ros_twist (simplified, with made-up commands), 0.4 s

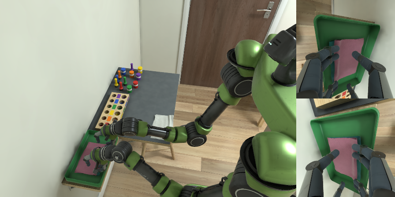R 683 -94 60, 43 0 -90, -90 1 -43, 31, tips 0 -25 146, 12 24 147, -12 23 146. L 683 47 60, 43 0 -90, 90 -1 43, 31, tips 0 25 145, 12 -23 147, -12 -23 147. Base. Camera 318 540 1045, 13 -71 -69, -98 -18 0

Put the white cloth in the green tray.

right_twist: {linear: {x: -0.026, y: 0.001, z: 0.037}, angular: {x: 0.00, y: -0.02, z: -0.01}}
right_gripper: {position: 0.031}
right_thumb: {thumb_x: 0.000, thumb_y: 0.000, thumb_z: 0.000}
right_index: {index_x: 0.000, index_y: 0.000, index_z: 0.000}
right_middle: {middle_x: 0.000, middle_y: 0.000, middle_z: 0.000}
left_twist: {linear: {x: -0.027, y: 0.004, z: 0.038}, angular: {x: 0.00, y: -0.02, z: 0.00}}
left_gripper: {position: 0.031}
left_thumb: {thumb_x: 0.000, thumb_y: 0.000, thumb_z: 0.000}
left_index: {index_x: 0.000, index_y: 0.000, index_z: 0.000}
left_middle: {middle_x: 0.000, middle_y: 0.000, middle_z: 0.000}
cmd_vel: {linear: {x: 0.000, y: 0.000}, angular: {z: 0.000}}
